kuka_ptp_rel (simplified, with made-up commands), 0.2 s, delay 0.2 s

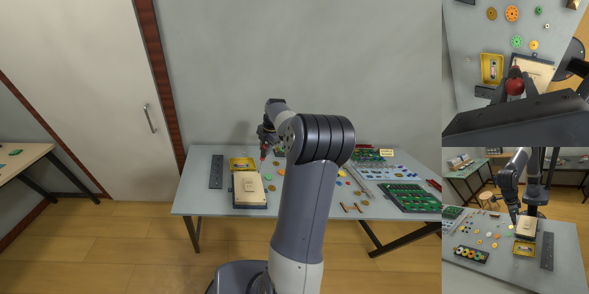R joints 6 36 63 0 80 55, 579 -54 1027, 1 0 -100, -88 -48 -1, 33. Torso joints 469. Base. Camera 26 155 1505, 77 1 -64, 2 -100 0

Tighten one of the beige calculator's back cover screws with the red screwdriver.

PTP_REL {A1 0.01, A2 -0.03, A3 0.07, A4 -0.02, A5 -0.01, A6 24.70}
GRIP(23.4)
